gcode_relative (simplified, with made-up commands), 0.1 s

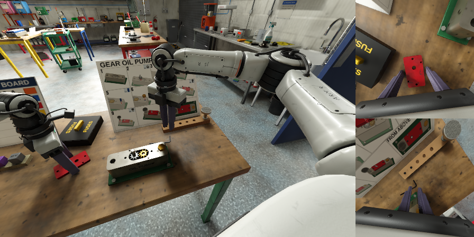R 508 -191 91, -1 1 -100, -87 -50 1, 20. L 569 185 14, 0 0 -100, -96 -29 0, 76. Base. Camera 145 -40 458, 67 -36 -65, -47 -88 0

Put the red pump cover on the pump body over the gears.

T1 G91 G1 X13.7 Y-11.5 Z-2.5 A0.0 B0.0 C-3.5 S20.0
T2 G91 G1 X0.1 Y0.2 Z-0.6
